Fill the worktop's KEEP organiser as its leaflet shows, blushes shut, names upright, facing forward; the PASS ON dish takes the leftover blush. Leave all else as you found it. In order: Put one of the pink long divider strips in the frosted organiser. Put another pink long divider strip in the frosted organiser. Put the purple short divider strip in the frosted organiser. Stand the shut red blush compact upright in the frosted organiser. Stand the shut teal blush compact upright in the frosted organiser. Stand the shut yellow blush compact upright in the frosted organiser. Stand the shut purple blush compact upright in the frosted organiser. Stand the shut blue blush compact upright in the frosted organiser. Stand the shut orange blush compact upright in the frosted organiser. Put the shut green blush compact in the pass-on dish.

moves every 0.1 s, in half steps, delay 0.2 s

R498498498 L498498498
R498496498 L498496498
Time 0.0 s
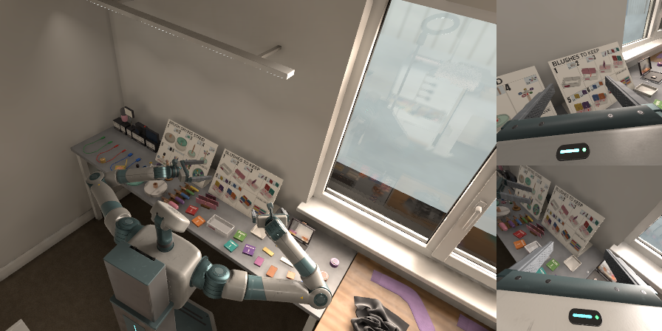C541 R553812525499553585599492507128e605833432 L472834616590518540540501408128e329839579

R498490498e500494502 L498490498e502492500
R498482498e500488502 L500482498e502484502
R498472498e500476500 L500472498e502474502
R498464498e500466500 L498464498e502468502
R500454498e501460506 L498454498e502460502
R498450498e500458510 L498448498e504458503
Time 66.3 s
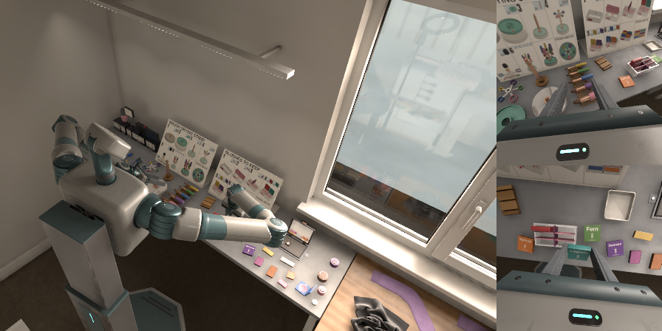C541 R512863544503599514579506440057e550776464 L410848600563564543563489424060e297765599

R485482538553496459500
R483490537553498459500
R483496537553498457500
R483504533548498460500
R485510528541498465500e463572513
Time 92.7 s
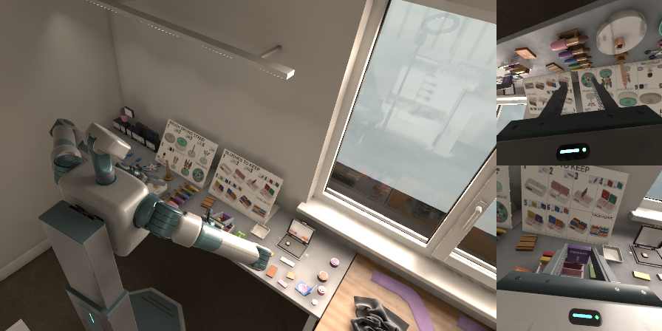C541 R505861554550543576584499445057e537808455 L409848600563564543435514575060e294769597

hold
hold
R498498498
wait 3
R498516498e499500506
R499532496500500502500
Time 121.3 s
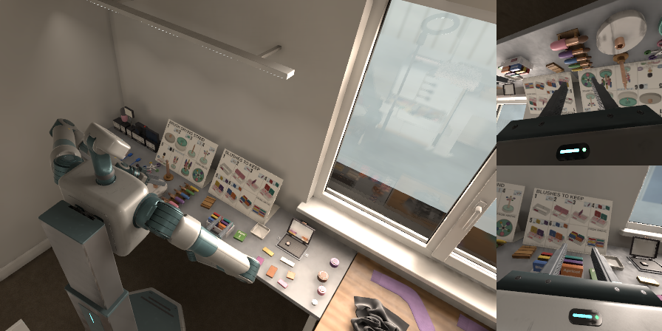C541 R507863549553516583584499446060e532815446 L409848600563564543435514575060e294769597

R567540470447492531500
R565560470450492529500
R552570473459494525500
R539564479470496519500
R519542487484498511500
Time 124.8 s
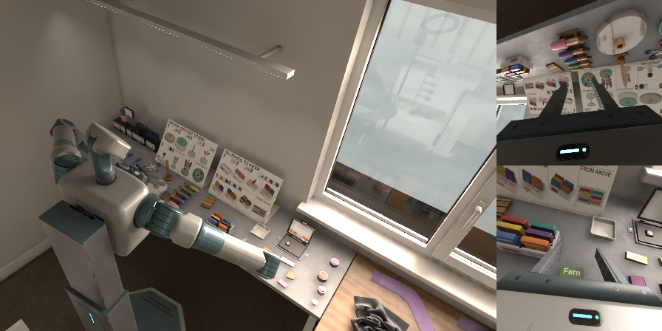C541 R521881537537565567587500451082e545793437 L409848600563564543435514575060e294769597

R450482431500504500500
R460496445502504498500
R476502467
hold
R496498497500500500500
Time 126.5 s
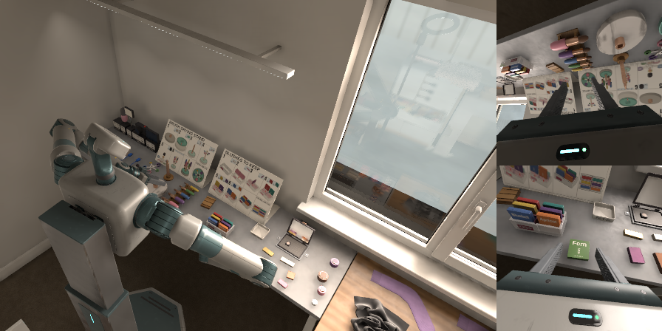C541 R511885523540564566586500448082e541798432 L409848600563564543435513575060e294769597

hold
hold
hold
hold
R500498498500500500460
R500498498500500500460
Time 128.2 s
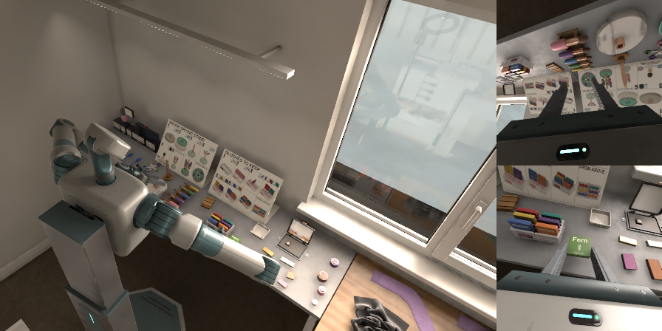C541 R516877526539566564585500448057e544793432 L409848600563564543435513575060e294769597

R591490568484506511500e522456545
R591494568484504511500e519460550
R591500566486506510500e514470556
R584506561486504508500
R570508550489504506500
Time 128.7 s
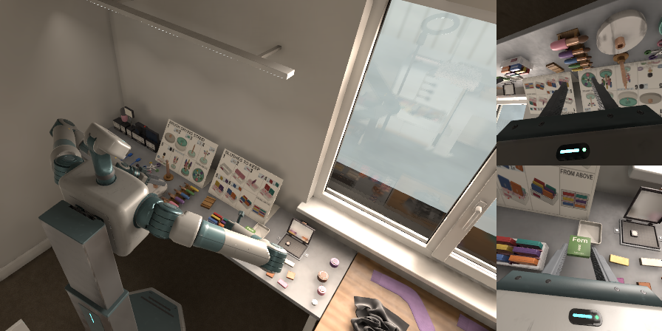C541 R536874541535577553583500444057e549782440 L409848600563564543435513575060e294769597

R546506535491504504500
R523502517
hold
hold
hold
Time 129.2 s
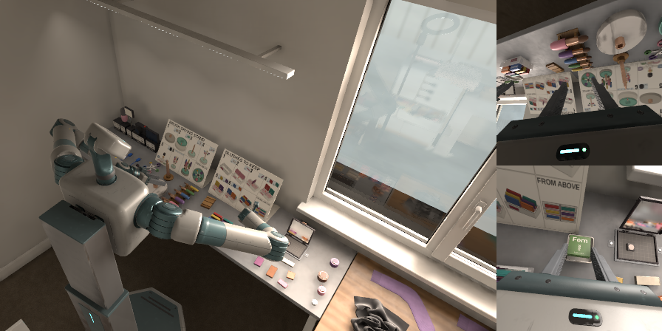C541 R551876552533583546581500442057e551779450 L409848600563564543435513575060e294769597

hold
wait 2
R503510496502498500500
R507522497502496500500
R507526497
R502524498
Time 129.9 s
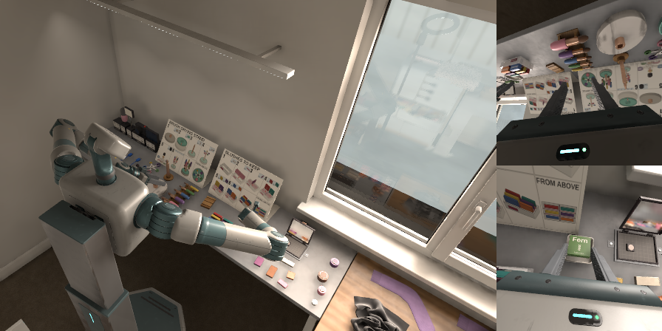C541 R551877552533583546581500442057e551780450 L409848600563564543435513575060e294769597

R498520498
R498518498
R498518498
R498518500
hold
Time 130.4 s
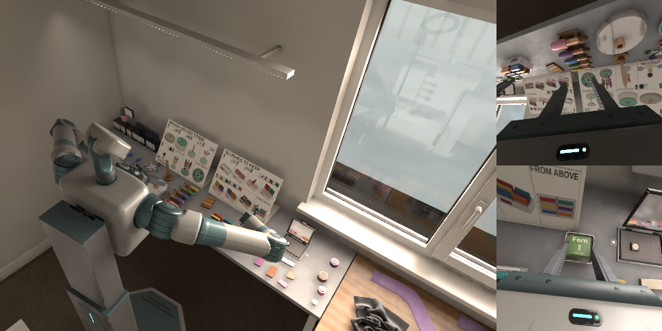C541 R552883551532582547582500443057e550782450 L409848600563564543435513575060e294769597

hold
R498500498
hold
hold
R498500498498500502513
hold
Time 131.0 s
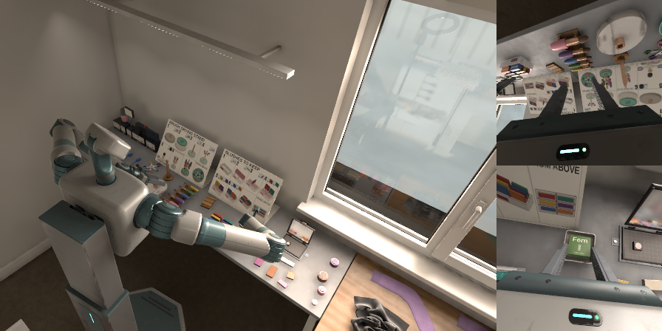C541 R552885552533582547582500443057e549784451 L409848600563564543435513575060e294769597

hold
hold
R500484498
R500462498
R500438490502500498500
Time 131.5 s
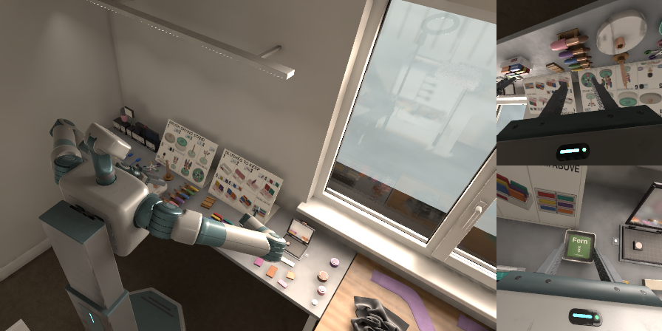C541 R552885551532583546582500443070e549784451 L409848600563564543435513575060e294769597

R497424473505500497500
R498420447507502495500
R497422422510502492500
R496428404510502490500
R498434394512500490500
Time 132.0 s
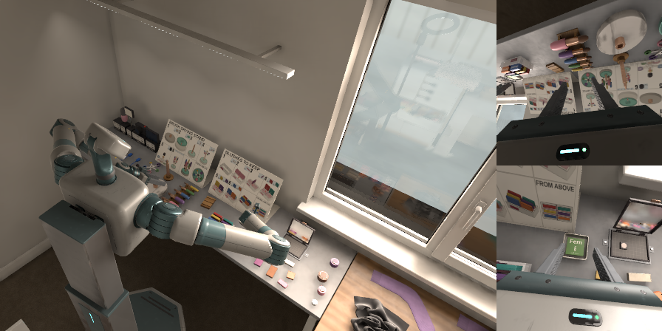C541 R552871545534581548582500443070e551777443 L409848600563564543435514575060e294769597

R499436390512500490500
R497438387512500488500
R497442387512502488500
R495446387514502489500
R496454395512502490500
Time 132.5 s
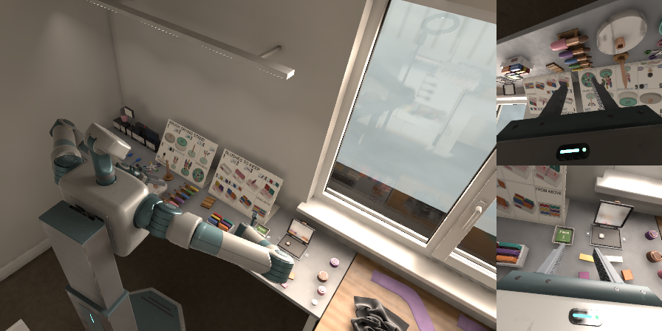C541 R551856521541573555581498442070e550765418 L409848600563564543435513575060e294769597

R495466407512500492500
R496478434507500493500
R499488465
hold
hold
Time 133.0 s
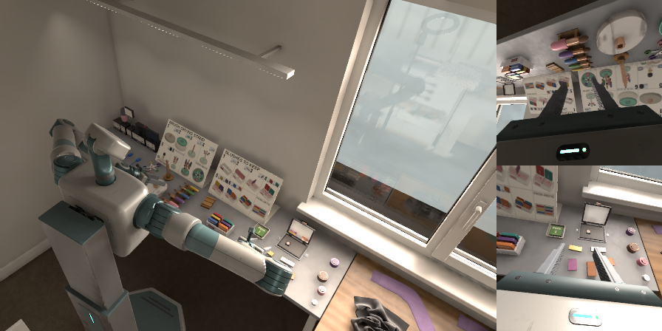C541 R551848501546565561581497441070e544751399 L409848600563564543435513575060e294769597

hold
hold
hold
hold
R496498497
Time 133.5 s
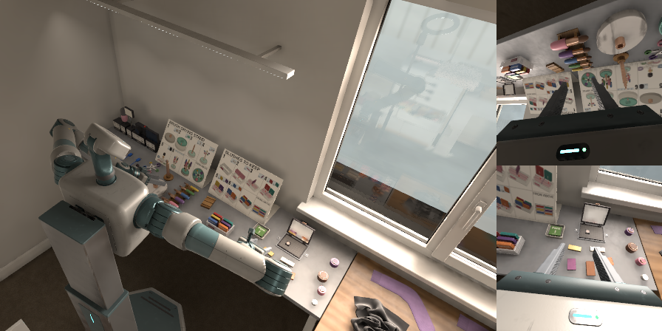C541 R551848500547564561581497441070e544750398 L409848600563564543435513575060e294769597

hold
hold
hold
hold
R498498500
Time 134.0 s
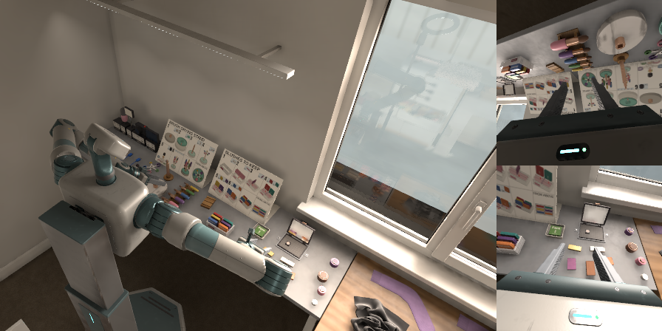C541 R551848500547564561581497441070e544750398 L409848600563564543435513575060e294769597

done
